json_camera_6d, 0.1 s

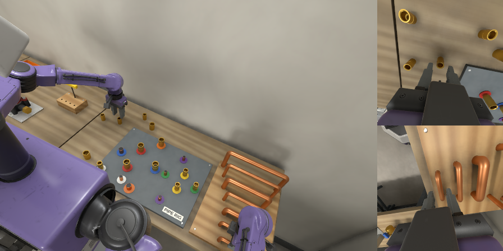R 162 417 749, -14 67 73, 43 -62 66, 31. L -375 -62 1114, -14 67 73, 91 38 -18, 36. Base. Camera 1741, 14 -67 -73
{"right": {"position": [0.162, 0.417, 0.749], "rotation": [-0.895, -0.399, 0.201, 0.426, -0.624, 0.655], "gripper": 0.031}, "left": {"position": [-0.375, -0.062, 1.114], "rotation": [0.401, -0.636, 0.660, 0.906, 0.383, -0.181], "gripper": 0.036}, "base": [0.000, 0.000, 0.000]}

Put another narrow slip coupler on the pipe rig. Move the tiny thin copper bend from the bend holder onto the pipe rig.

{"right": {"position": [0.159, 0.431, 0.767], "rotation": [-0.894, -0.399, 0.201, 0.426, -0.624, 0.655], "gripper": 0.031}, "left": {"position": [-0.378, -0.044, 1.131], "rotation": [0.401, -0.636, 0.659, 0.906, 0.383, -0.181], "gripper": 0.036}, "base": [0.000, 0.000, 0.000]}
